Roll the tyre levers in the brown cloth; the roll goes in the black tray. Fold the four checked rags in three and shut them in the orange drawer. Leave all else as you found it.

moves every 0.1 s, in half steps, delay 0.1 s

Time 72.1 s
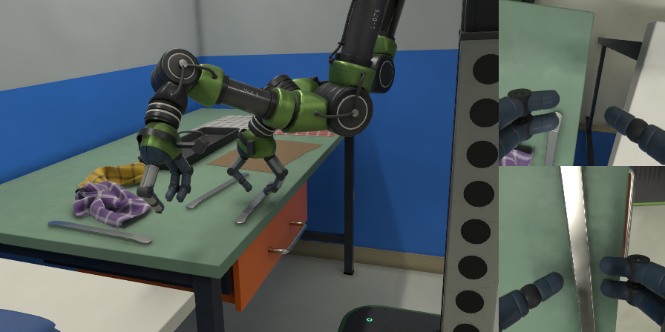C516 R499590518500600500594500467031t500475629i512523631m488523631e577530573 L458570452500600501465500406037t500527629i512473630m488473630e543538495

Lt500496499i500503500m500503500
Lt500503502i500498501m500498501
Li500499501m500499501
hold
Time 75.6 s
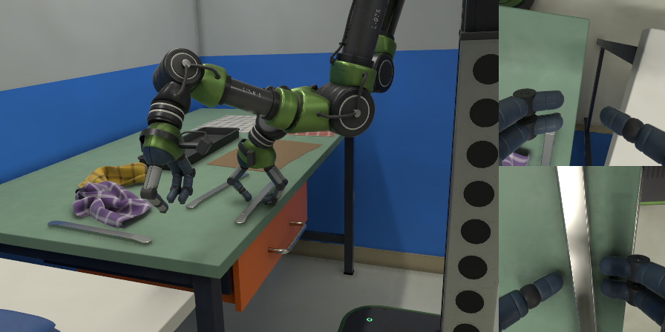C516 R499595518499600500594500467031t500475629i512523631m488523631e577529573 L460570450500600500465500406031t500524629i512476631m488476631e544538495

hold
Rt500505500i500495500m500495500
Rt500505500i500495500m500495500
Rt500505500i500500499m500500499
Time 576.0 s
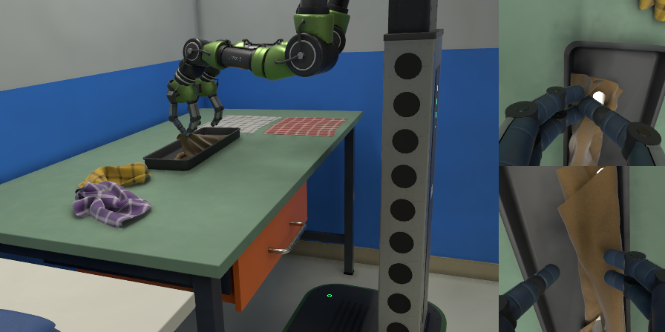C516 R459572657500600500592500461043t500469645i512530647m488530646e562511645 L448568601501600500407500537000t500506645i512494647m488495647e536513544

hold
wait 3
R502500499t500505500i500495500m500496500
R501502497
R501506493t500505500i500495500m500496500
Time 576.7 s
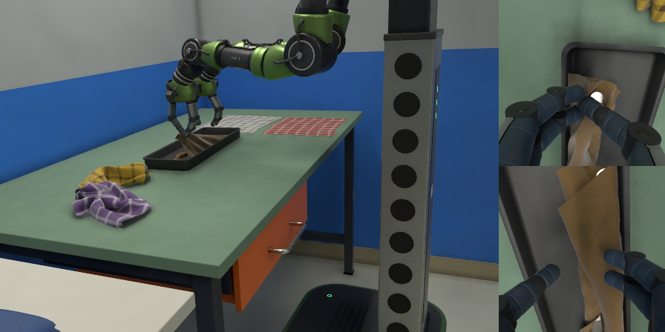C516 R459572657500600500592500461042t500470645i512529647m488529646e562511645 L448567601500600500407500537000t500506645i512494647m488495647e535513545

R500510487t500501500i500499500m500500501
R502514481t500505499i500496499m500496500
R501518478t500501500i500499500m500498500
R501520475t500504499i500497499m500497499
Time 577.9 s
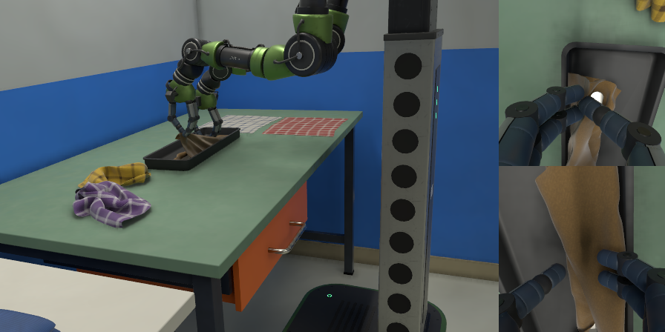C516 R459582649500600500592500461031t500475646i512524647m488523646e560510643 L448567601500600500407500537000t500506645i512494647m488495647e535513545

R502510499
R502504499
hold
hold
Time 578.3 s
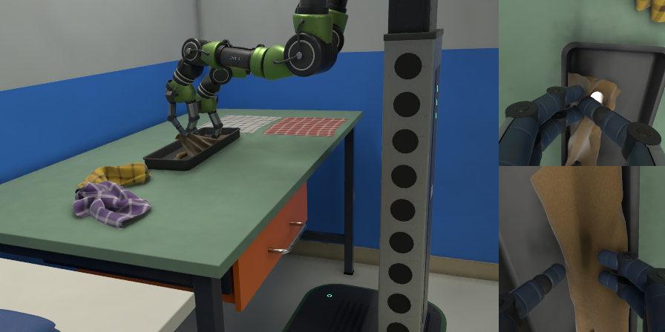C516 R459585648500600500592500461031t500475646i512524647m488523646e560510643 L448567601500600500407500537000t500506645i512494647m488495647e535513545

hold
Rt500505500i500494500m500495500
hold
Rt500505500i500494499
Rt500505500i500494499m500495500
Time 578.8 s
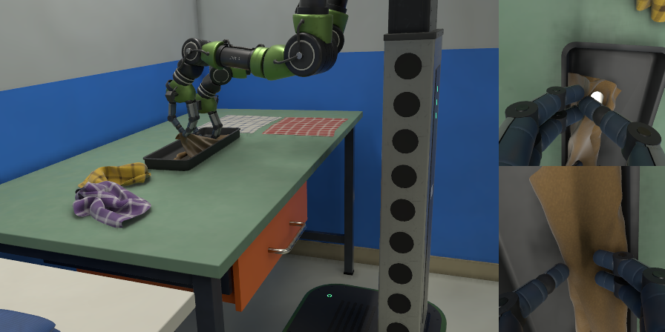C516 R459585648500600500592500461023t500479646i512519647m488519646e560510643 L448567601500600500407500537000t500506645i512494647m488495647e535513545

Rt500505500i500494500
Rt500505500m500495500
Rt500505500i500495500m500495500
Rt500505500i500494500m500495500
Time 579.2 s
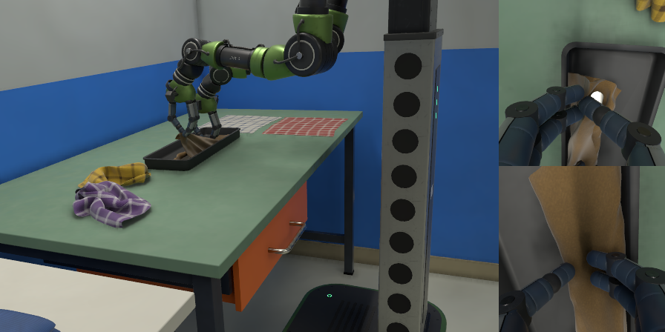C516 R459585648500600500592500461011t500485646i512513647m488515646e560510643 L448567601500600500407500537000t500506645i512494647m488495647e535513545

Rt500505500i500494500m500495500
Rt500505500i500495500m500495500
Rt500505500i500494500m500495500
Rt500505500i500494500m500495500
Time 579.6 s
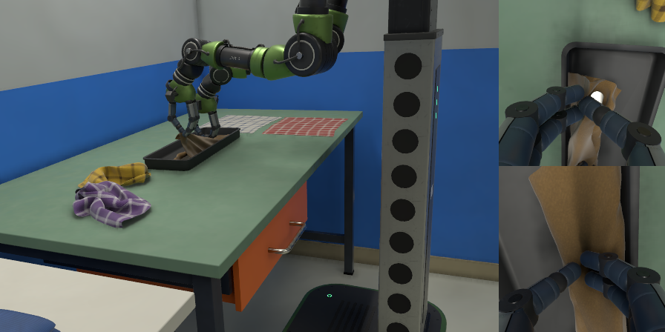C516 R459585648500600500592500461000t500491646i512507647m488509647e560510643 L448567601500600500407500537000t500506645i512494647m488495647e535513545

Rt500506500i500494500m500495500
Rt500506500m500495500
Rm500494500
Rt500508496i500492496m500494497
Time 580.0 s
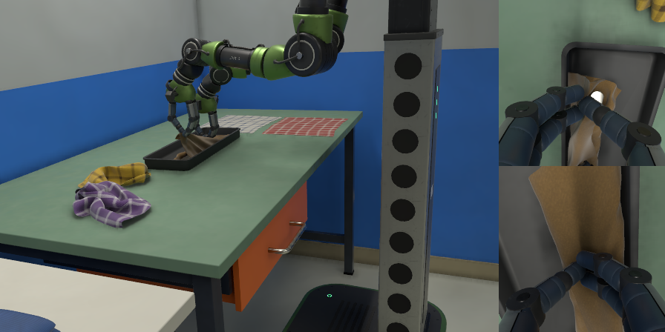C516 R459585648500600500592500461000t500495647i512504648m488505647e560510643 L448567601500600500407500537000t500506645i512494647m488495647e535513545

Rt500514493i500488494m500490495
Rt500518490i500485492m500487493
R504500498
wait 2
R504498498
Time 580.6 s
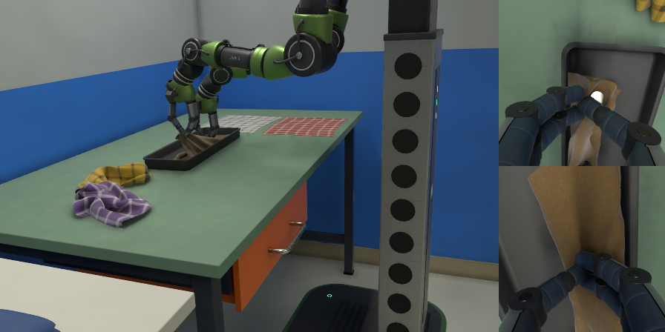C516 R459585648500600500592500461000t500498645i512502647m488503647e560510643 L448567601500600500407500537000t500506645i512494647m488495647e535513545

hold
R506498499
hold
hold
R504498498
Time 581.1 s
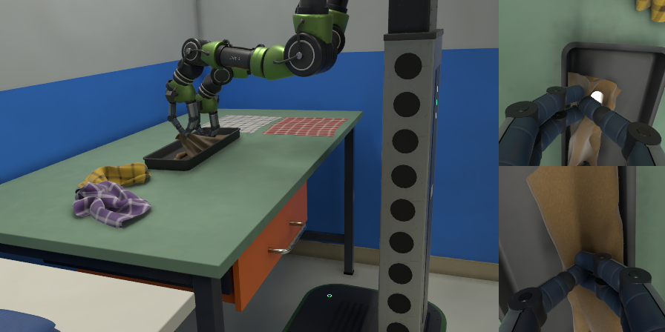C516 R460585648500600500592500461000t500498645i512502647m488503647e560510643 L448567601500600500407500537000t500506645i512494647m488495647e535513545

hold
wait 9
R504494500 L503498501
R504488500 L504500503
R506482499 L506500504
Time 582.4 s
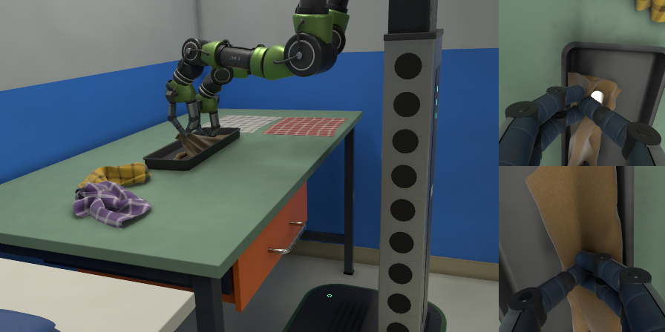C516 R460584648500600500592500461000t500498645i512502647m488503647e561510643 L448567601500600500407500537000t500506645i512494647m488495647e535513545

R507476501 L507500506
R512472501 L510500506
R514468502 L510502506
R519468502 L511502506
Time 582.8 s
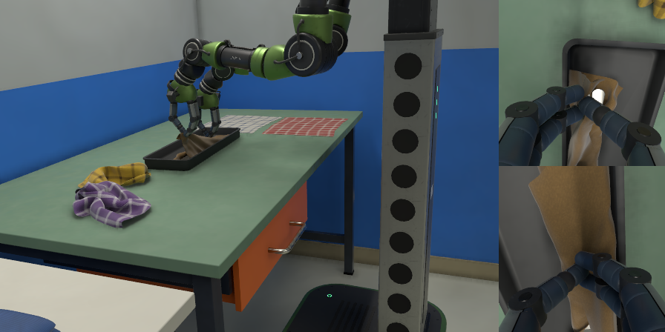C516 R461581648500600500592500461000t500498645i512502647m488503647e562511643 L449568602500600500407500537000t500506645i512494647m488495647e535513545

R521470503t500497500i500502499m500501500 L512502507
R520472504t500496500m500502500 L512500507
R518474505i500502500 L510500506
R515478504i500501500 L509500505
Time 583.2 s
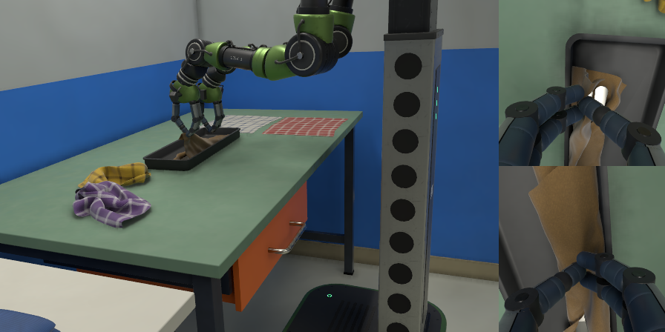C516 R464576649500600500592500461000t500495646i512504647m488504647e566512643 L450568603500600500407500537000t500506645i512494647m488495647e536513544

R512484503t500501499i500499499m500499499
R510488502t500502499m500498499 L505500502
Rt500503499i500498499
Ri500498499m500498499
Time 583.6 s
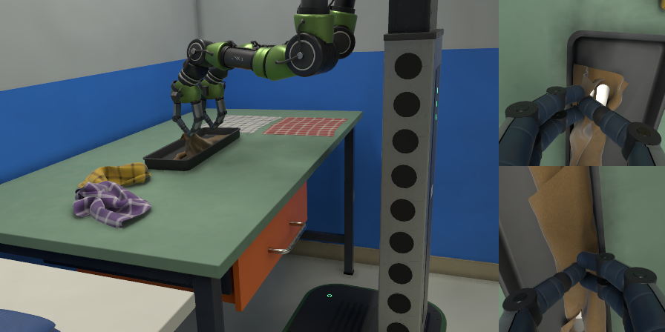C516 R466573649500600500592500461000t500495645i512504646m488504646e568512643 L451568603500600500407500537000t500506645i512494647m488495647e536513544

hold
hold
Rm500498500
hold
hold
Rt500501500i500499500
hold
Rm500499500
hold
Rt500501500
hold
Rt500500499i500499500
Rm500500499
hold
Rt500502499i500499499m500499499
Rt500503499i500498499m500498499
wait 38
R501498502t500501500i500500499m500500499 L499498503
R500498504t500494500i500506500m500506500 L495500504
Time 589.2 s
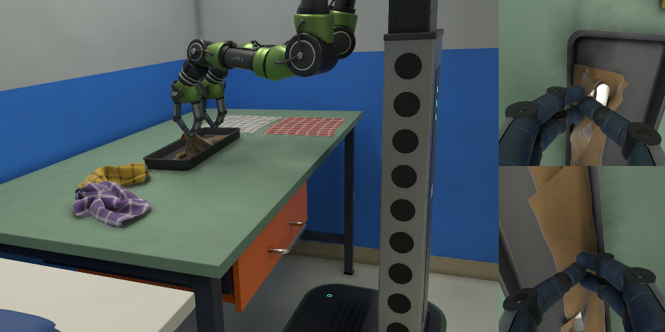C516 R466573649500600500592500461000t500495645i512504647m488504646e568512643 L451568603500600500407500537000t500506645i512494647m488495647e536513544

R497498508t500488500i500511500m500511500 L491502509
R495498513t500487501i500512501m500512501 L484504514
R494496520 L476506520
R492494526 L469508523
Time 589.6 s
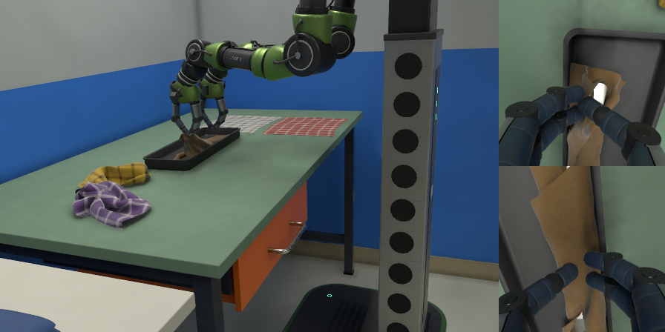C516 R465573650500600500592500461010t500485645i512513646m488513646e568512643 L449569605500600500407500537000t500506645i512494647m488495647e534513546

R489492529t500499500i500502500 L464508528
R488494530 L464510528
R486494531 L464514528
R484496532 L465520525
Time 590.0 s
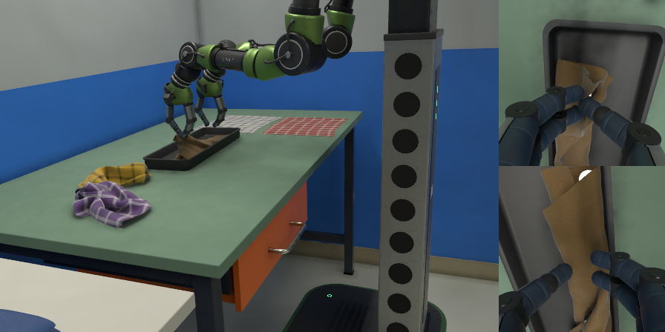C516 R463572655500600500592500461018t500482646i512517647m488517647e566512644 L444570609501600500407500537000t500506645i512494647m488495647e529513550

R482498533 L465524525
R480498534 L467526524
R480500534 L471528523
R481500531 L473530522
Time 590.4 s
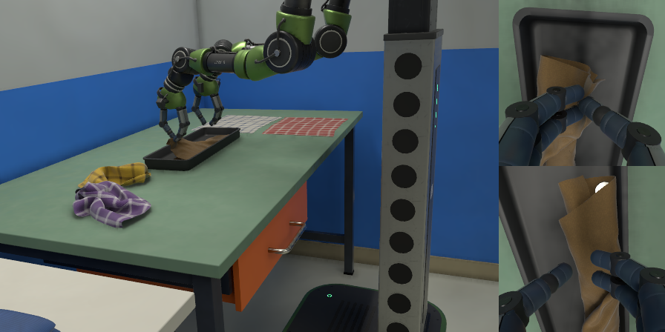C516 R460572660500600500592500461018t500482646i512517647m488517647e563511645 L438574613501600500407501537000t500506645i512494647m488495647e523512554

R481500525 L475534518
R483502521 L479536517
R485504516 L482534513
R488504512 L487528510
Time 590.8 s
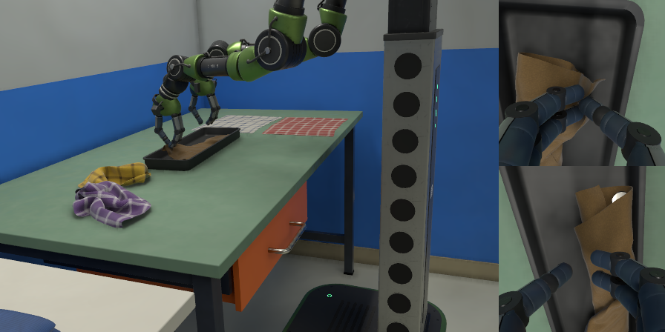C516 R457573665500600500592500461018t500482646i512517647m488517647e559510647 L433580616501600500407501537000t500506645i512494647m488495647e518510558

R491502509 L490520507
L495514504
hold
R500498500
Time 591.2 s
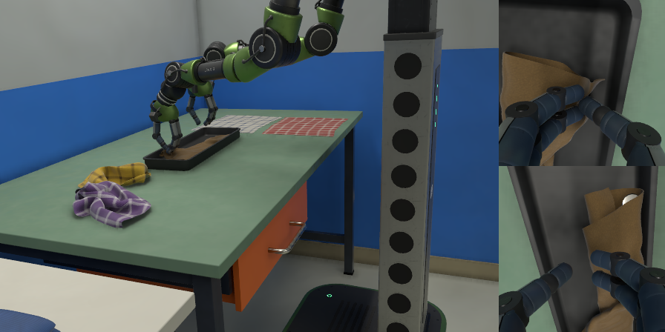C516 R455573667500600500592500461018t500482646i512517647m488517647e557509647 L431584618501600500407501537000t500506645i512494647m488495647e515509560

hold
hold
hold
R502508499
R504516500
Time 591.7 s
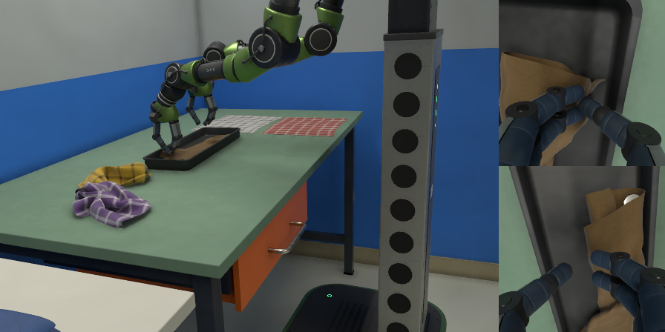C516 R455573667500600500592500461018t500482646i512517647m488517647e556509647 L431585618500600500407500537000t500506645i512494647m488495647e515509560

R504522500
R506524499
R506526499
R506526499
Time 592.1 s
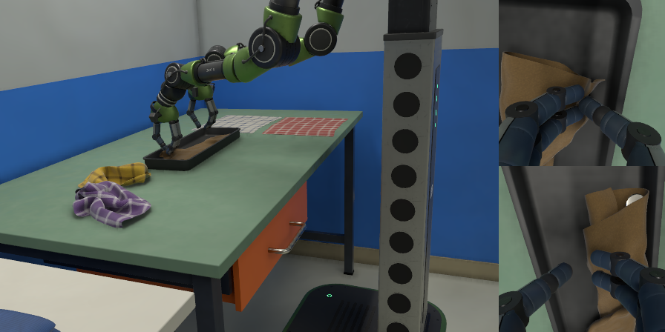C516 R455577667500600500592500461018t500482646i512517647m488517647e556509647 L431585618500600500407500537000t500506645i512494647m488495647e515509560

R506526499
R504526500
R504526500
R502526499
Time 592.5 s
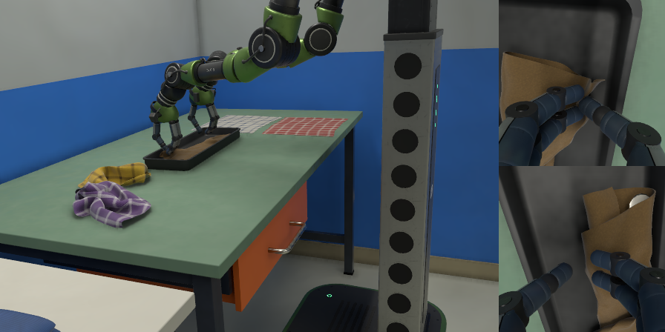C516 R456582667500600500592500461018t500482646i512517647m488517647e556509647 L431585618500600500407500537000t500506645i512494647m488495647e515509560

R500524500
R498524501
R493522503
R489520505
